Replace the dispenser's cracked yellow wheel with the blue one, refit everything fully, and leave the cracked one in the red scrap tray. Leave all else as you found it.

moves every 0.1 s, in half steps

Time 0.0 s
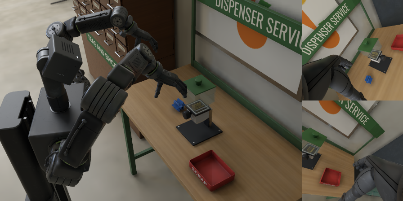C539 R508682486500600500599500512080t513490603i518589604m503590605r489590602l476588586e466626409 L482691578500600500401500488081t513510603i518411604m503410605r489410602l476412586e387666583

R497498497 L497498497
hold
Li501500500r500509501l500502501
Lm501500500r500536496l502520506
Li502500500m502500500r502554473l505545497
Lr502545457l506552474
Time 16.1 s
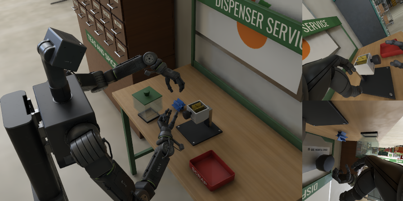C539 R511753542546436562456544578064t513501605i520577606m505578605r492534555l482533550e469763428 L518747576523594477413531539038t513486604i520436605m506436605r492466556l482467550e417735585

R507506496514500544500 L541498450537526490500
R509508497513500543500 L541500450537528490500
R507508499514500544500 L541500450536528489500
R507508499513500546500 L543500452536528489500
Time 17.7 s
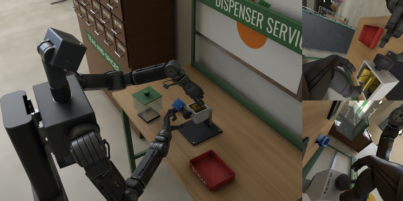C539 R519762541587498550453461580064t513501605i520577606m505578605r492534555l482533550e458767434 L541748553542588524450500587038t513486604i520436605m506436605r492466556l482467550e443728574

hold
hold
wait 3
R501498499
hold
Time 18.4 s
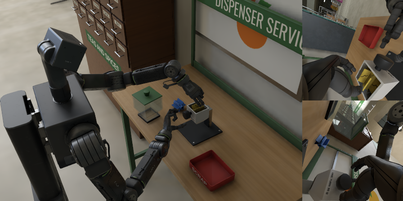C539 R520762541587500550455459579064t513501605i520577606m505578605r492534555l482533550e457767435 L541748553541588524450500587038t513486604i520436605m506436605r492466556l482467550e443728574

hold
hold
R511498506t500503500i500498500m500497500 L497508500
R522498512t500505500i500496500m500495500 L497520500
R532500519m500495500 L496526501
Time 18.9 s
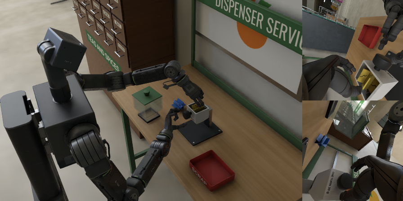C539 R522762542587500550455459579059t513503605i520576606m505575605r492534555l482533550e459766436 L541749553542588524450500587038t513486604i520436605m506436605r492466556l482467550e442728574

R532500519t500505500i500496500m500495500 L497526500
R522498512t500505500i500496500m500495500 L497520500
R510498505i500496500m500495500 L499518499
Rt500504500i500496500m500495500 L497516497
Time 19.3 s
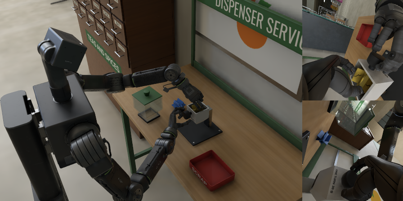C539 R526762545587500550455459579048t513509605i520571606m505569605r492534555l482533550e463765439 L541753553541588524450500587038t513486604i520436605m506436605r492466556l482467550e441730573

Rt500504500i500495500m500495500 L497516497
Rt500504500m500495500
Rt500504500i500495500m500495500
Rt500504500i500495500m500495500
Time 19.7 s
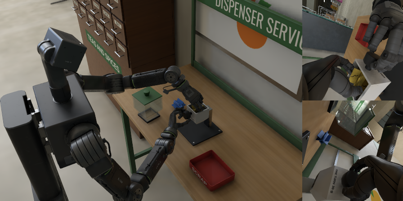C539 R526762545587500550455459579039t513513605i520566606m505564605r492534555l482533550e463765439 L540756553541588524450500587038t513486604i520436605m506436605r492466556l482467550e441731573

Rt500504500i500495500m500500499
Rt500499500i500494500m500501500
Rt500505499i500497499m500497499
Rt501516497i499492498m500490498r500500498l501500498
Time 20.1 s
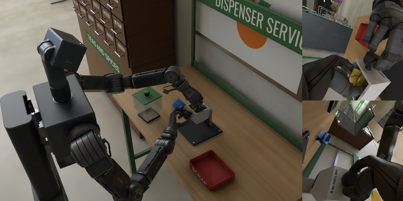C539 R526762545587500550455459579036t513514604i520562606m505563605r492534555l482533550e463765439 L540756553541588524450500587038t513486604i520436605m506436605r492466556l482467550e441731573

Rt501519496i499492498
Rt502521495i499490498m500490497r500500497
R496498496t502522495i499489498m500489497l501500498 Lt500497500i500502500m500503500
R485498490r500500498 L499500499t500494500i500505500m500505500
R474498484r500500498l500500498
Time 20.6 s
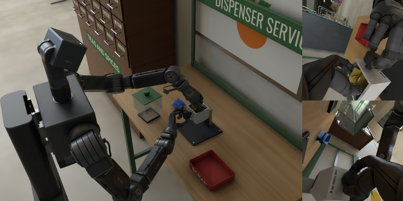C539 R525762545587500550455459579034t513515604i520562605m506562605r492534552l483533547e463765439 L541756553541588524450500587031t513482605i520439605m506439605r492466556l482467550e441731573

R463498477t502523494i498488497m499488496r500500498l500500498 L499500499t500496500i500505500m500504500
R456498473t502526492i498486496m499486495r500500498 L497498497t500493498m500503499r500500499l501500499
R453498473t502529491i498485496m499485495r500500498l500500498 Lt501482495i499508498m499508497r500500498l501500498
R454498474t502530490i499484495m500484494r500500498 L497498497t502480494i499508498m499509497r500500497
